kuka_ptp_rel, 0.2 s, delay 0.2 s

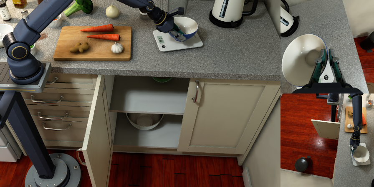R joints -33 51 -12 74 -29 14 61, 747 251 492, 72 9 -69, -5 -98 -17, 11. Camera 608 -814 1278, -3 67 -74, 100 5 0

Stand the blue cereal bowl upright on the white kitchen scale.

PTP_REL {A1 -0.25, A2 0.66, A3 0.18, A4 -1.39, A5 0.15, A6 0.89, A7 0.03}
GRIP(0.0)
